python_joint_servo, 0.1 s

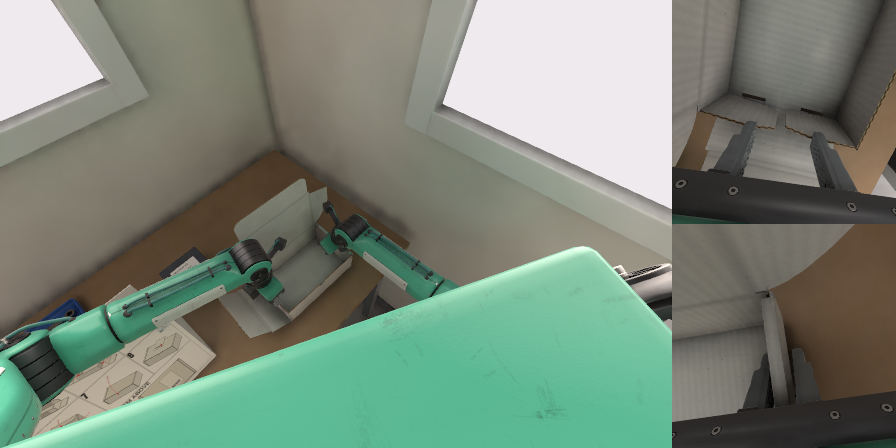R joints 10 16 -30 83 18 -54 0, 582 -149 825, 46 22 -86, 45 -90 1, 18. L joints 42 25 -84 97 45 -81 14, 441 61 884, 1 0 -100, -86 -51 -1, 56. Torso joints 877. Base. Camera 116 -22 1656, 52 -18 -83, -32 -95 0
right.servo_j([0.181, 0.281, -0.525, 1.446, 0.321, -0.942, 0.002])
right.gripper.move(0.018)
left.servo_j([0.737, 0.442, -1.465, 1.695, 0.780, -1.412, 0.245])
left.gripper.move(0.056)
torso.move(0.877)
base.move(0.000, 0.000, 0.000)

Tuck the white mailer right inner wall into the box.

right.servo_j([0.175, 0.260, -0.532, 1.395, 0.251, -0.890, 0.017])
right.gripper.move(0.028)
left.servo_j([0.738, 0.438, -1.466, 1.689, 0.782, -1.413, 0.242])
left.gripper.move(0.057)
torso.move(0.875)
